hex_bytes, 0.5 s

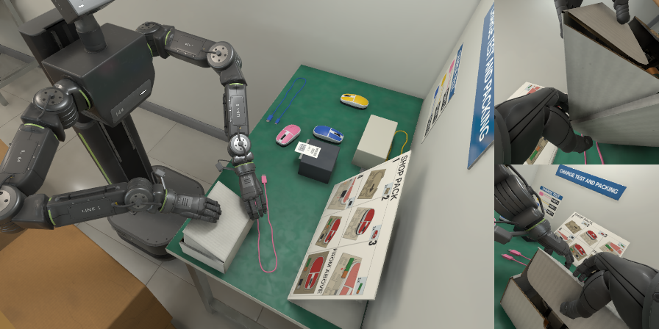R -117 761 443, 39 91 17, 92 -36 -18, 46, tips 13 9 104, 18 67 106, 3 68 105, -11 68 102, -23 70 92. L 9 821 475, 24 91 -34, -10 37 92, 44, tips 13 -11 104, 17 -69 105, 3 -67 105, -10 -68 102, -23 -70 92. Base. Camera 1676, -1 78 62, 100 1 0

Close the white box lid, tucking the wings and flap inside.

8017A383B7B07F77EC9F481D8507F58037CB7F47FC7DE7F48017B78007FF7B5800800800800800800800754800800800800800800800800800800800800800800800800800800
